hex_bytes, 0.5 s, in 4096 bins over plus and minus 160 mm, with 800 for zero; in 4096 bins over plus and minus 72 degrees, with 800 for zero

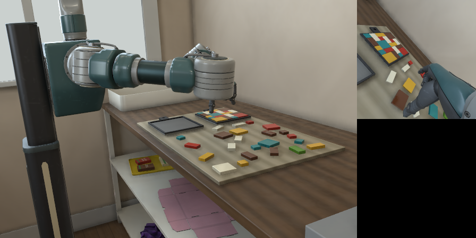R 143 276 1200, 7 100 3, 77 -7 64, 72, tips 15 -12 123, 15 105 124, 6 44 75, -10 40 66, -21 39 60. Base. Camera 400, -2 25 97, 100 7 0

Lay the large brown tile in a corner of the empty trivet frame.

7CB7A284284C8248573FC800800800800800800800800800800800800800800800800800800
